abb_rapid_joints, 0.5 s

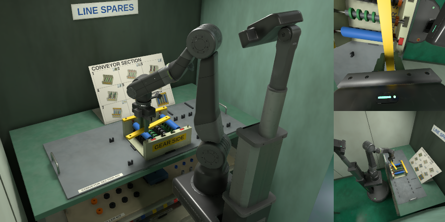R joints -37 16 106 1 57 109, 379 162 165, 0 1 -100, -95 -31 -1, 23. Torso joints 479. Base. Camera -639 606 873, 76 -42 -49, -48 -88 1
MoveAbsJ [-37.1,16.5,106.2,0.5,56.8,108.7], vmax, fine, tool0;
g_MoveTo 23.0;
Set_torso [478.6];
Set_base [0.0,0.0,0.0];

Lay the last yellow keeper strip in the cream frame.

MoveAbsJ [-28.0,11.9,115.3,0.0,53.0,112.9], vmax, fine, tool0;
g_MoveTo 0.0;
